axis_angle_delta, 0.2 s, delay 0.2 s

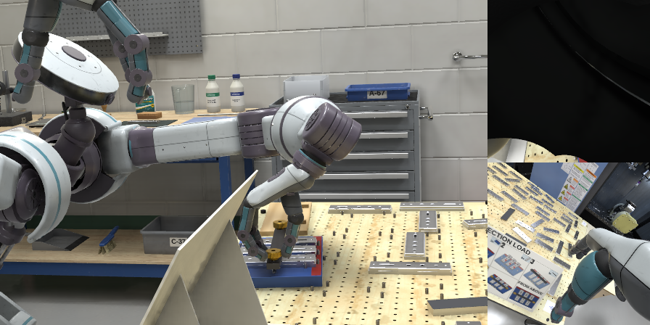R 561 -810 443, 0 0 -100, 100 0 0, 119, tips 21 -14 152, 30 130 154, 6 130 155. L 661 -236 72, 0 -1 -100, 99 17 0, 23, tips 20 -35 153, 34 -78 155, 8 -79 154. Camera 944 -1650 521, -22 96 -19, 97 22 -6

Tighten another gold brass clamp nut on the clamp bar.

right position: 0.0 0.0 0.0; rotation: -0.27 -0.04 -0.96 0.1; thumb: 0.0 0.0 0.0; index: 0.0 0.0 0.0; middle: 0.0 0.0 0.0
left position: -0.1 0.1 0.0; rotation: 0.02 -0.01 1.00 20.5; gripper: 3.2; thumb: 0.1 0.6 0.0; index: 0.0 -0.6 0.0; middle: 0.0 -0.7 0.0
